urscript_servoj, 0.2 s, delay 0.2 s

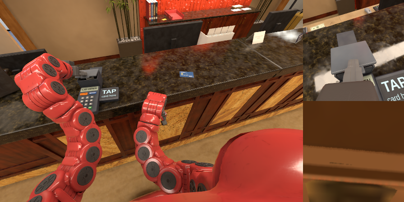R joints 19 8 -34 26 -75 -39 -33, 525 -170 987, 0 0 -100, 0 -100 0, 80. L joints 27 19 -30 26 -30 -39 -30, 740 147 1295, 69 -23 -68, -31 -95 1, 0. Torso joints 839. Camera 157 -22 1701, 61 -19 -77, -29 -96 0
servoj([0.3243, 0.1391, -0.5976, 0.4517, -1.3055, -0.6875, -0.5746]) # right
rq_move(0) # right
servoj([0.4644, 0.3287, -0.5260, 0.4474, -0.5225, -0.6828, -0.5257]) # left
rq_move(255) # left
set_torso([0.839])

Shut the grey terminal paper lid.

servoj([0.3295, 0.1394, -0.5972, 0.4494, -1.3009, -0.6873, -0.5695]) # right
servoj([0.4224, 0.3057, -0.5115, 0.4604, -0.5468, -0.6769, -0.5749]) # left
